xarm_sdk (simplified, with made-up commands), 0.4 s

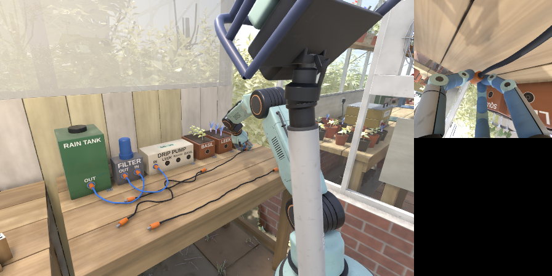R 449 -425 74, 0 -59 -80, 100 4 -4, 8, tips 0 -25 145, 2 2 145, -7 1 147. Base. Camera -129 603 527, 61 -72 -32, -76 -65 1
arm.set_servo_cartesian([448.7, -424.6, 74.0, -177.5, 36.4, 94.0])
arm.set_gripper_position(46)
arm.move_thumb(0.0, -25.3, 145.0)
arm.move_index(2.3, 2.1, 145.4)
arm.move_middle(-7.0, 1.4, 147.2)
base.move(0.0, 0.0, 0.0)

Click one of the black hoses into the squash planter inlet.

arm.set_servo_cartesian([451.6, -476.8, 77.3, -172.7, 31.8, 121.2])
arm.set_gripper_position(153)
arm.move_thumb(0.0, -0.2, 133.0)
arm.move_index(-26.7, -15.9, 117.4)
arm.move_middle(27.0, -15.6, 116.2)
base.move(0.0, 0.1, 0.0)
